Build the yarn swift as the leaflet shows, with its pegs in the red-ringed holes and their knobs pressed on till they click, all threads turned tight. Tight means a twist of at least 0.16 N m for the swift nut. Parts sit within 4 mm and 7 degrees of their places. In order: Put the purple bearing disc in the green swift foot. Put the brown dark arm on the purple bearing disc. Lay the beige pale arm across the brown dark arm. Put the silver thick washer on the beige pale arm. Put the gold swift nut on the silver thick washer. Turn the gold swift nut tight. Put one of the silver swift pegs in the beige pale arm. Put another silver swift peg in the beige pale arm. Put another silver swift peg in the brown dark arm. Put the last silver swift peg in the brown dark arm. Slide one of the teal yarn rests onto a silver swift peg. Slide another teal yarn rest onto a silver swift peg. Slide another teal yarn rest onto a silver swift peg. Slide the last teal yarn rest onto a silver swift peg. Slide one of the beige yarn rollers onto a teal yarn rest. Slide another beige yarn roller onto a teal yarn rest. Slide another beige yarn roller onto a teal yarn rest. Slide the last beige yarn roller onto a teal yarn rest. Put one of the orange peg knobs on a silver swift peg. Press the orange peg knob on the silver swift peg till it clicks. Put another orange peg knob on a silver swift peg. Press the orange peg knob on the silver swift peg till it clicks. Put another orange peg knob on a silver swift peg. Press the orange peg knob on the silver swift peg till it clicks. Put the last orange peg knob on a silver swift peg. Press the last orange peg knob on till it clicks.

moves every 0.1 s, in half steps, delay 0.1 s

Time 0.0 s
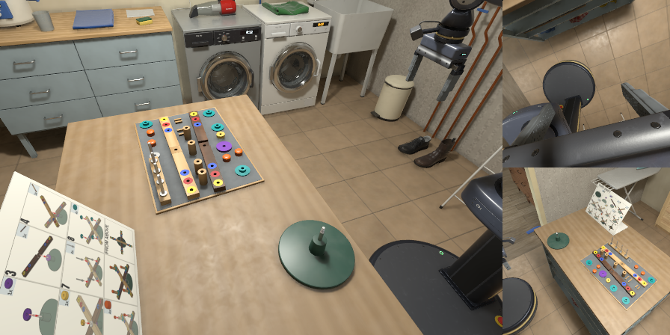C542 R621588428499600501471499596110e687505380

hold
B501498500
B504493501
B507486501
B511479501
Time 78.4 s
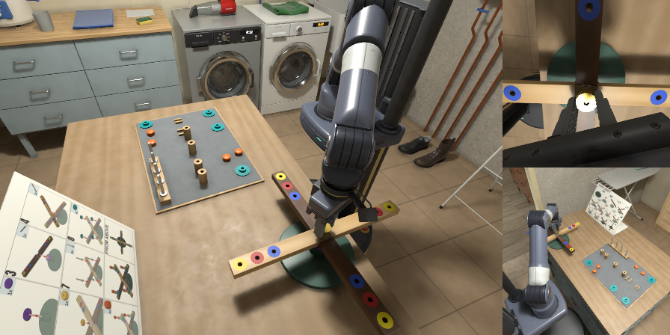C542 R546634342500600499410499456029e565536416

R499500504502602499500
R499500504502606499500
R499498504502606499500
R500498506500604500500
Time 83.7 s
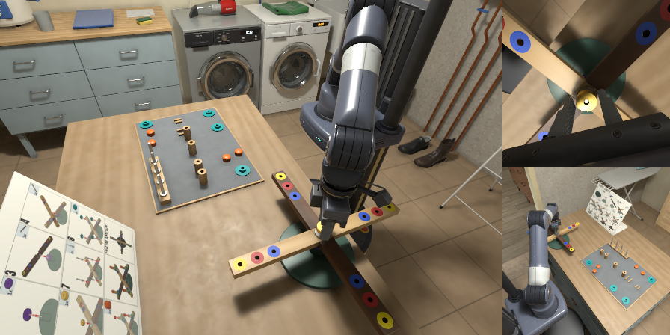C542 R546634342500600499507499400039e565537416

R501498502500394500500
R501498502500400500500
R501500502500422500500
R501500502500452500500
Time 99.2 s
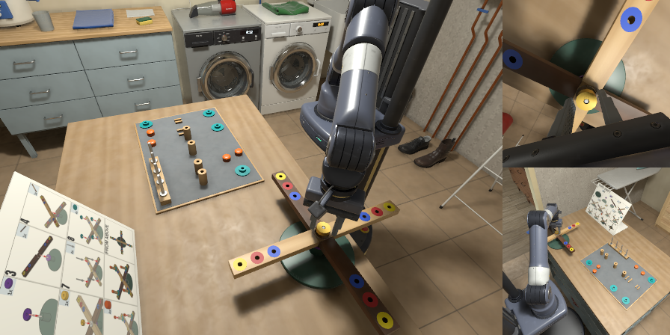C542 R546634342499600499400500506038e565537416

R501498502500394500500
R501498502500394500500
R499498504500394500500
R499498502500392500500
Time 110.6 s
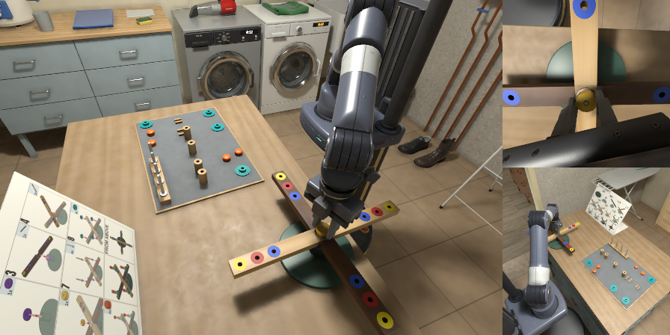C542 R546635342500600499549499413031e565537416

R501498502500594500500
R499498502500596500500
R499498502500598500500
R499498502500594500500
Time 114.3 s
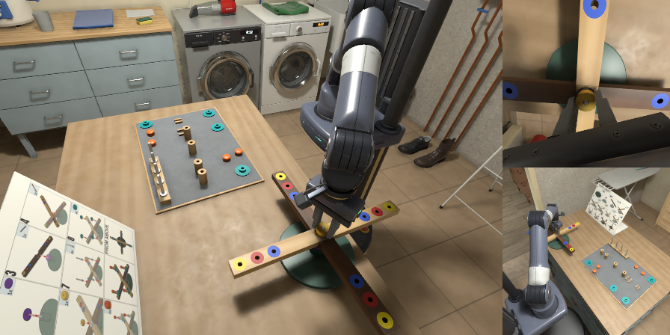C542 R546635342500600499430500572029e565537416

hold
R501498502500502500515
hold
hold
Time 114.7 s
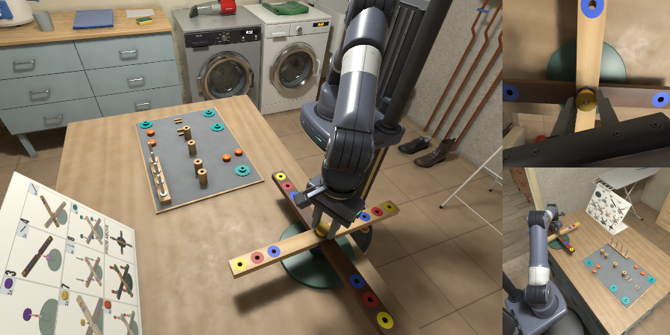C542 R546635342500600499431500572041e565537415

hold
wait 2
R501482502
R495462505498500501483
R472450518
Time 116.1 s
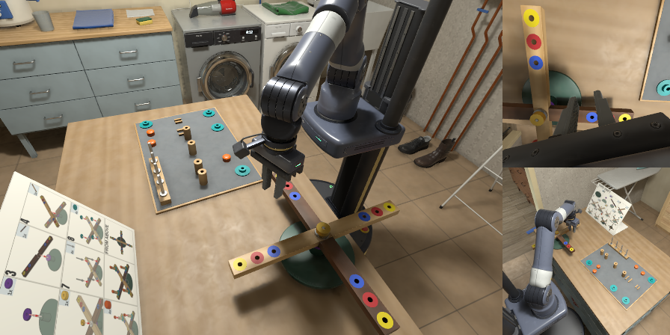C542 R511621361497600496431501572027e551528431

R403496557
R401498557499500502500
R405502556497500505500
R403500557
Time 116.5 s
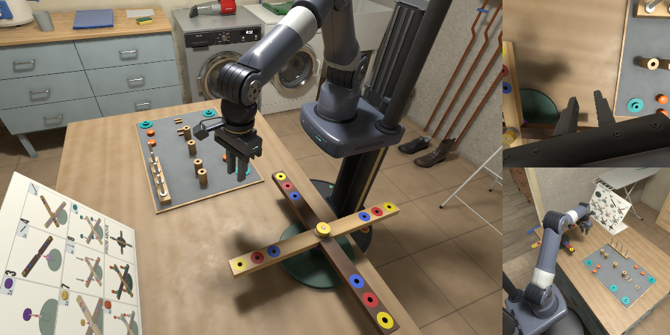C542 R486620374494600494431500572027e542529437

R403502557497500503500
R403504557497500503500
R405504556
R404508559499500504500
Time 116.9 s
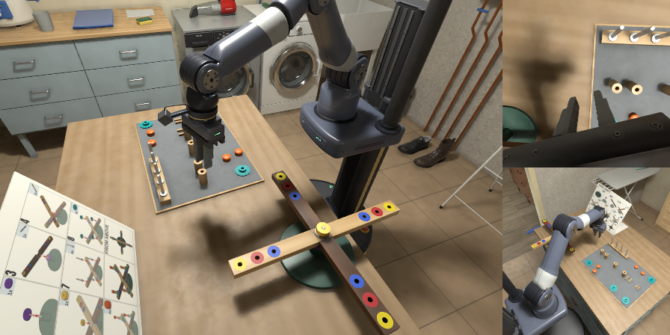C542 R464621386493599492431501572027e531534441

R405510556497500505500
R405510556
R407514556
R413518554
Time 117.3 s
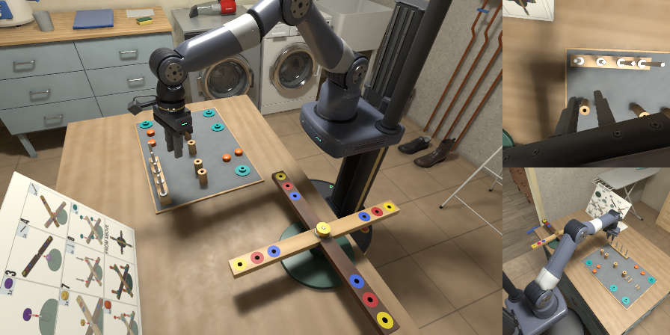C542 R443624398491599491431500572027e519544445

R422520548
R443522536
R464522522
R486514510
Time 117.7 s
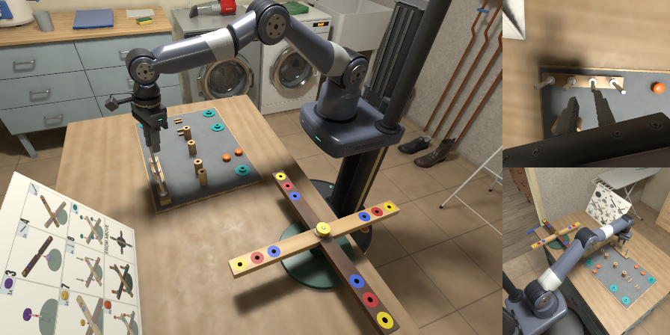C542 R431629406491599491431500572027e510555448

R497506503
hold
hold
hold
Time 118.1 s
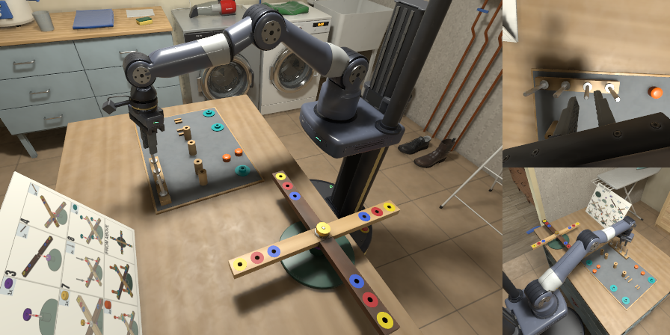C542 R429631406491599491431500572027e510556448

R502512501
R502530501
R502550501
R502562501
R503556503
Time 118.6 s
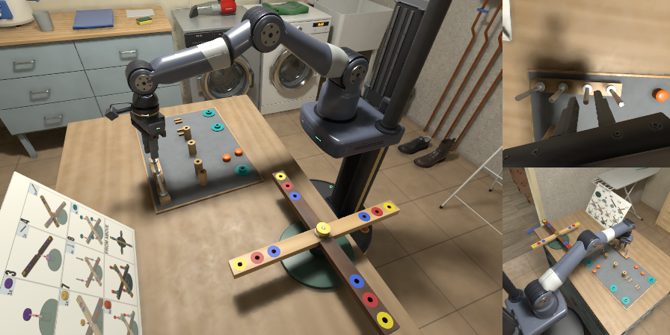C542 R429639406491599491431500572027e508559447

R501540502
R501524502
R502512501
hold
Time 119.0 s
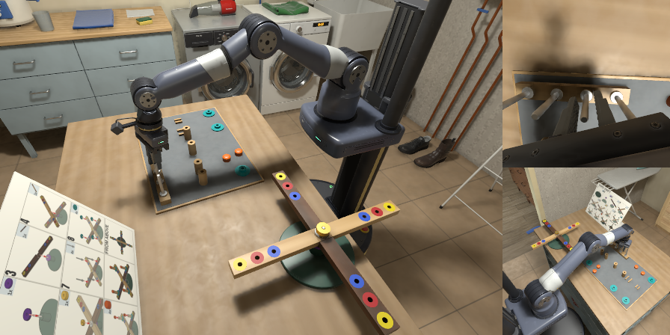C542 R429647406491599491431500572027e507561447

hold
hold
R501498502500500500473
hold
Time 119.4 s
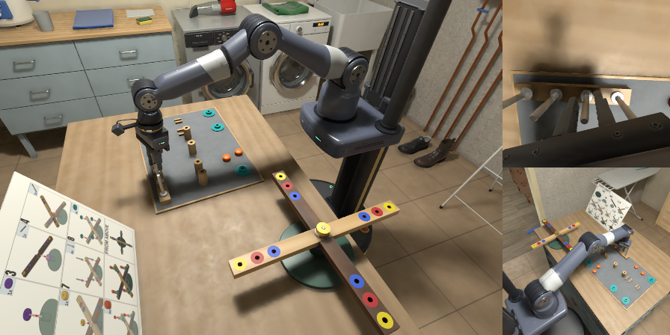C542 R430647406491599491431500572023e507561447

hold
hold
hold
hold
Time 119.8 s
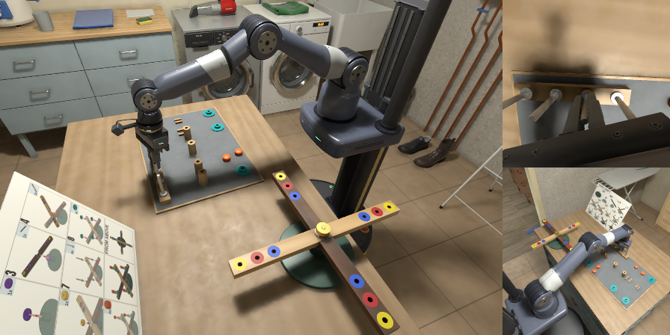C542 R429647406491599491431500572008e507562447

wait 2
R502482501
R506464500
R529450492500496500500
R556446485500488500500
R579450477500482500500
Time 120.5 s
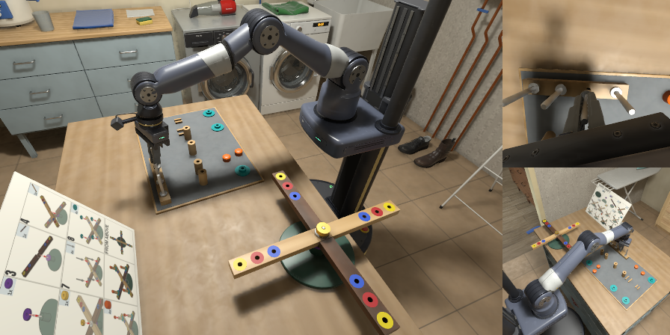C542 R434640405491599491429500571008e513552447

R592462473500478500500
R599470469500476500500
R601472469499476498500
R603476468499476498500
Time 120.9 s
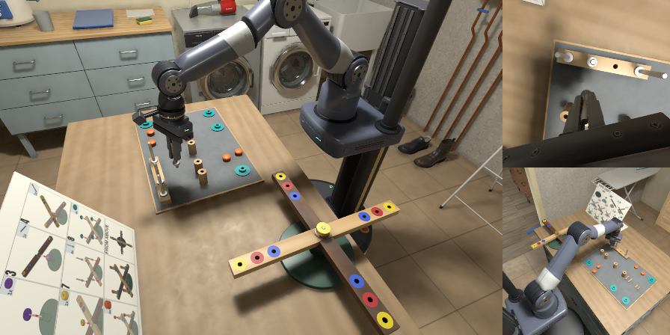C542 R454632399492599490418499558008e526536446

R601480469500476500500
R601480469500476500500
R602482471500476500500
R602484471500478500500
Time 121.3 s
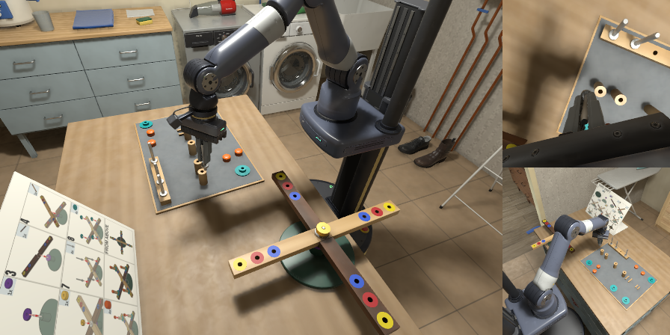C542 R479627391494599488408499539008e539526445

R602484471500476500500
R603484468500476500500
R603486468500476500500
R603488468500476500500
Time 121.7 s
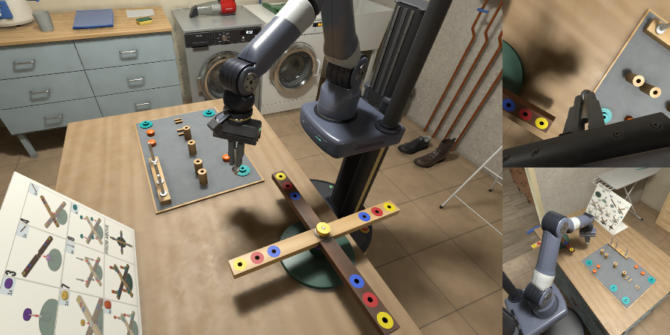C542 R502624384495599488403498522008e551520445

R602490471500476500500
R602490471500476500500
R602490471500476500500
R602492471500476500500
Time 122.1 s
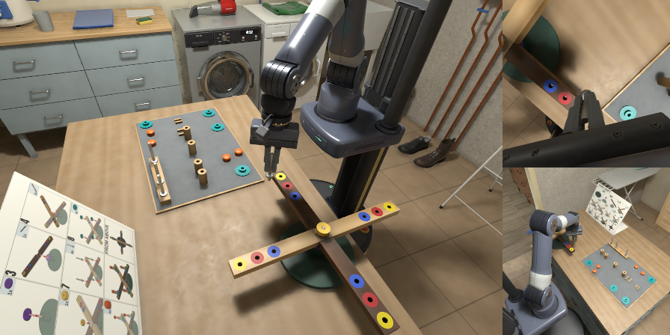C542 R524622377497599487400497504008e562516445

R599492469500476500500
R601494469500476500500
R603494468500476500500
R602496471500476500500
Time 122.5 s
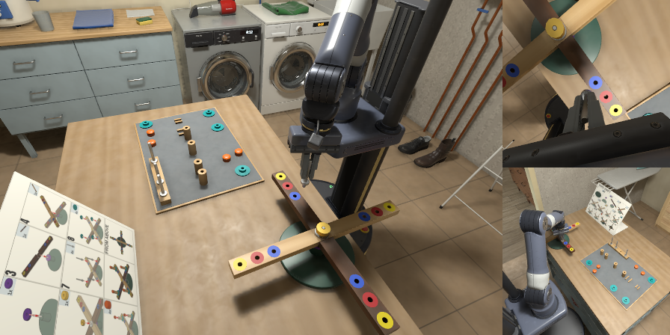C542 R544622371498599487401496488008e570515444

R600498471498476501500
R601500469498476501500
R601502469500478500500
R594504471499478498500
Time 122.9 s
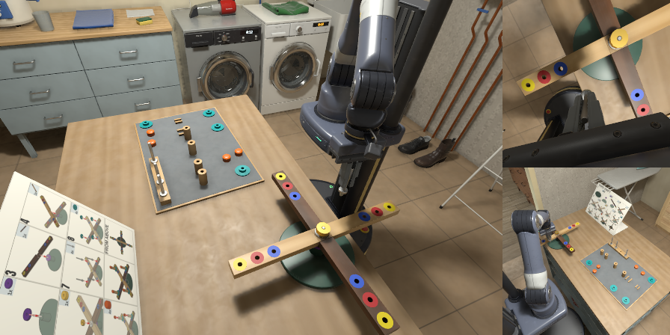C542 R567622364499599487405495470008e578516440

R585508475499480498500
R559514482500488500500
R537516490500494500500
R515510496
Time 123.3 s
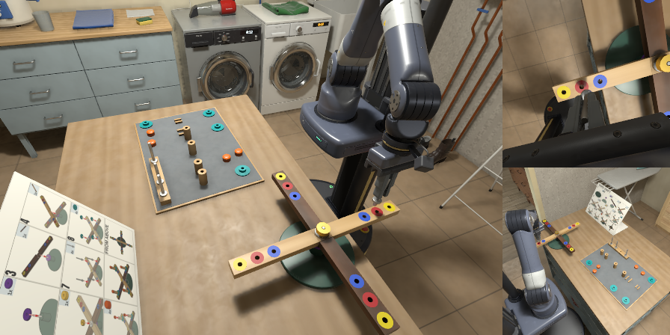C542 R584625358501599487409496459008e583518436

hold
R499500502
hold
hold
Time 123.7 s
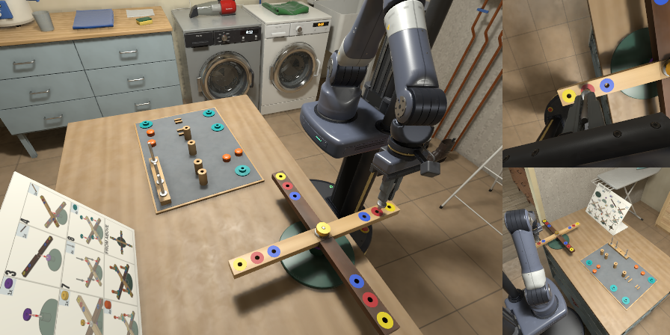C542 R584625358501599487409496459008e583518436

hold
R498508501498500501500
R500516500
R500516500
R499508502
R499504502
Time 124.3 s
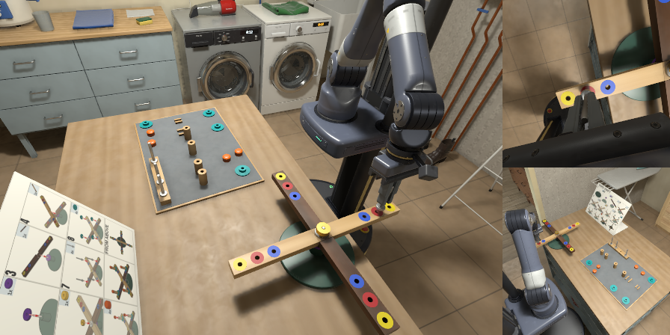C542 R584629358501599486409495459008e583519434

R499504502
R501506502
R501508502
R501510502
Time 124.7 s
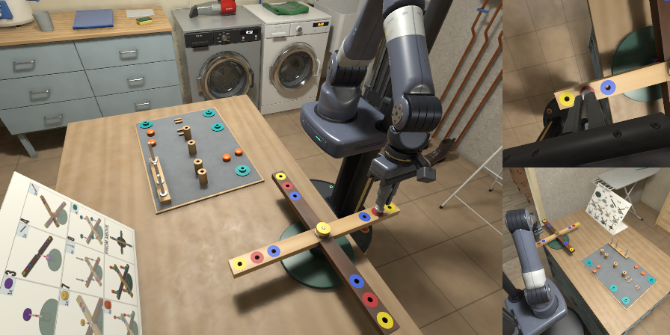C542 R584630358501599486409495459008e583519433

R499510502
R499510502
R500508500
R500506500
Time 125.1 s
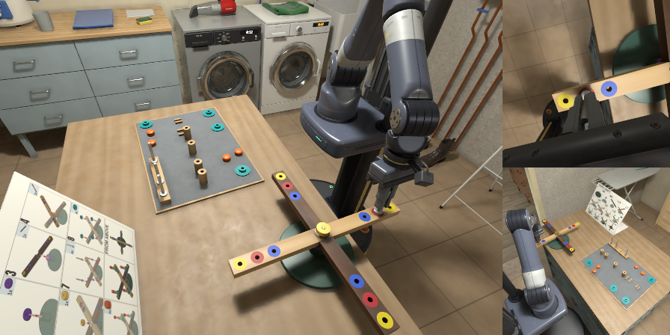C542 R584632358501599486409495459008e583520432

R499504502
R499504502
R499504502
hold
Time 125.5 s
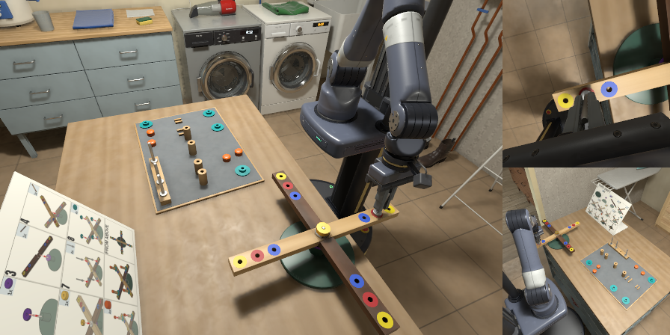C542 R584634358501599486409495459008e583521431

hold
R501500502500500500519
hold
hold
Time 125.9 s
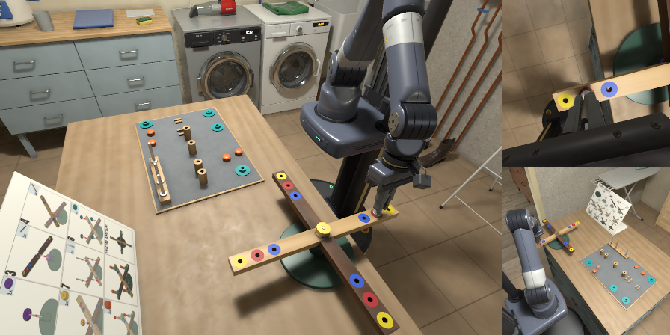C542 R584634358501599486409495459013e583521431

hold
hold
hold
R501482502
R501462502
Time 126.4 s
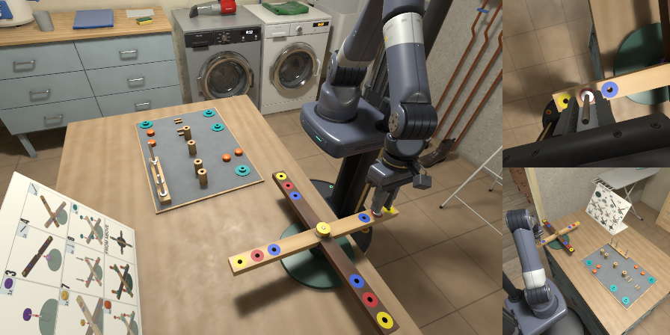C542 R584634358501599487409495459027e583520432

R501436504
R497420505
R473418515500504500500
R445428525500510500500
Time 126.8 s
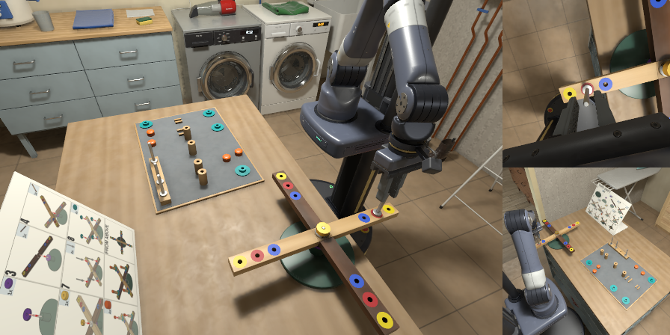C542 R582617359501599486409495460027e583515441

R422450533500514500500
R408468537500516500500
R401482541500516500500
R401490541500516500500
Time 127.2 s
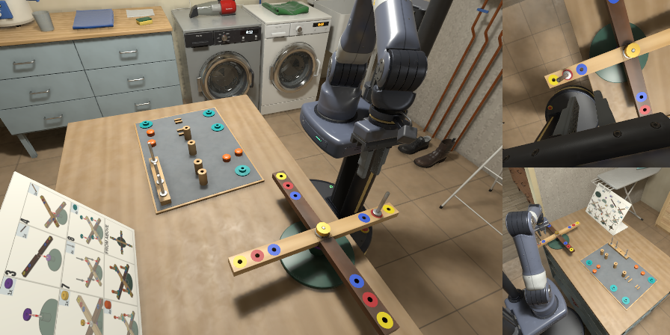C542 R563609367500599486405496470027e577512449

R401494539500518500500
R403496538502516499500
R403500540502516499500
R401502541500516500500
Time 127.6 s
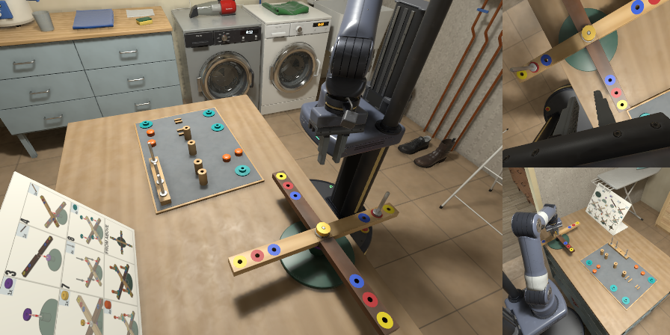C542 R541608375499599487402497483027e571511452

R401504541500516500500
R401504541500518500500
R403506538501516502500
R401506539501516502500
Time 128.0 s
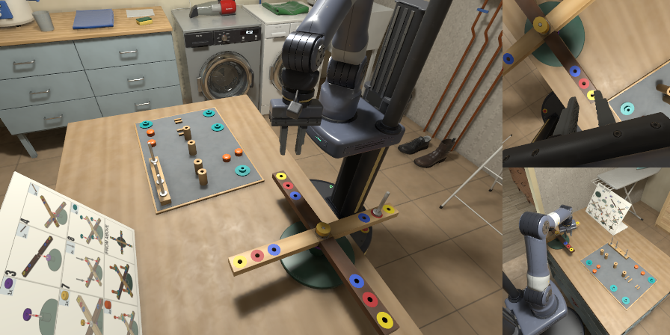C542 R522609382498599487400497494027e563512453

R401508539500516500500
R401510539500518500500
R403512540500516500500
R403512540500516500500
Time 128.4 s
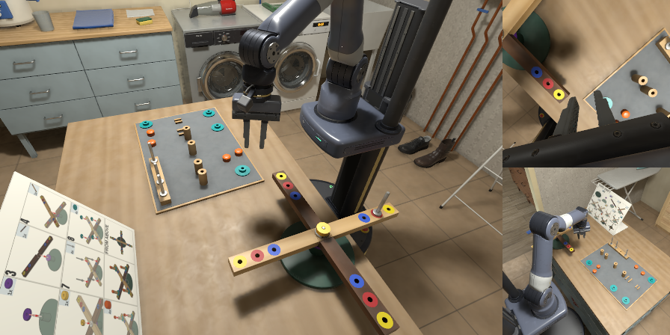C542 R499612390497599487400497506027e553516452

R403512538500516500500
R405512538500516500500
R403514538500516500500
R403516538500516500500
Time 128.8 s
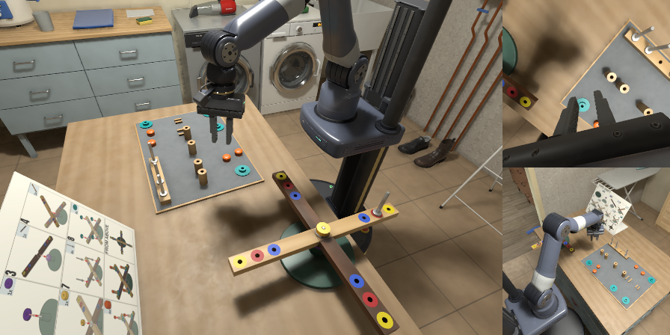C542 R475615399496599488402499520027e540522452

R403516538500518500500
R403518540500518500500
R405518540501516502500
R405520538501516502500
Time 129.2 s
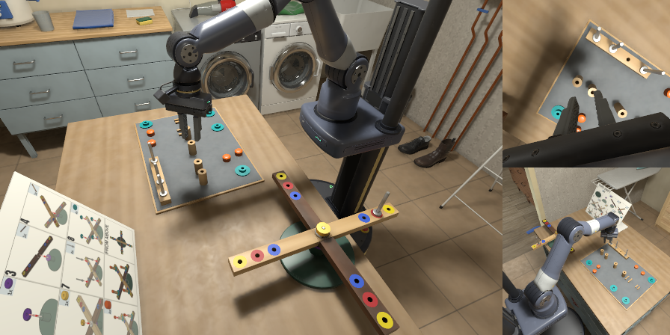C542 R456619406495599488405499531027e526532452

R406522537500516500500
R405524538500516500500
R414526535498516501500
R425528530498514501500
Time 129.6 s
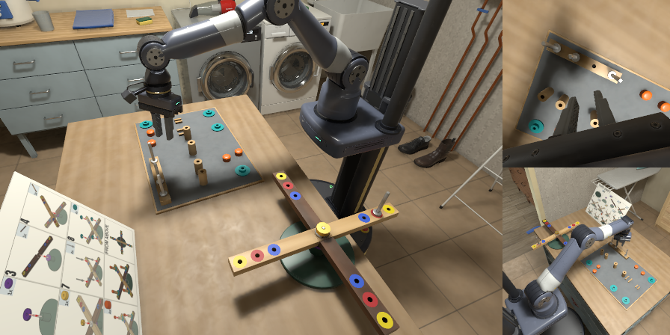C542 R433625415494599489410500544027e512548454

R446526523
R468522513501502502500
R485512506
R499504502
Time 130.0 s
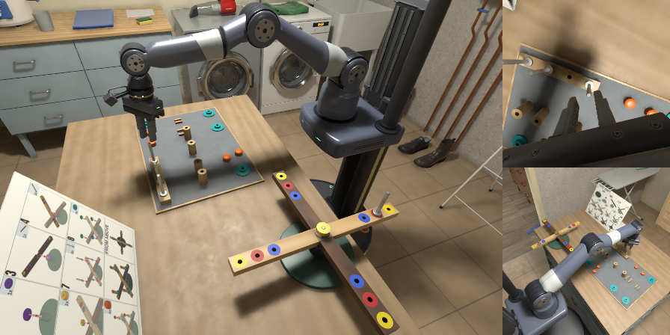C542 R424630418494599489412500547027e506558454

R502500501
hold
hold
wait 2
R502512501
